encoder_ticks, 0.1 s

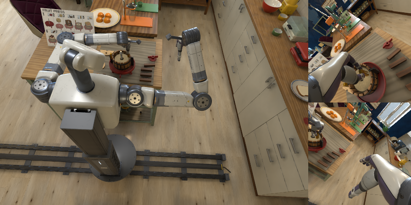R joints -43 86 92 114 94 -101 20, 375 -460 1286, 0 0 -100, 100 0 0, 96, tips 15 -12 123, 21 106 124, 4 106 125, -13 107 122, -28 104 102. L joints 92 -1 -88 83 55 -87 81, 568 -135 1081, -1 0 -100, -100 4 1, 3, tips 15 -33 125, 16 -58 126, 7 -44 65, -10 -41 58, -22 -41 53. Torso joints 751. Base. Camera -428 -269 2023, 51 -6 -86, 2 -100 8
1560,3029,3091,3344,3120,899,2281,96,15,-12,123,21,106,124,4,106,125,-13,107,122,-28,104,102,3091,2036,1051,2987,2674,1058,2975,3,15,-33,125,16,-58,126,7,-44,65,-10,-41,58,-22,-41,53,751,0,0,2048

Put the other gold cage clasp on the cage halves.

1564,3036,3095,3340,3123,893,2284,96,15,-12,123,21,106,124,4,106,125,-13,107,122,-28,104,102,3098,1992,1037,2918,2678,1082,2968,0,16,-43,122,18,-48,123,7,-44,66,-10,-42,58,-21,-41,52,747,0,0,2048
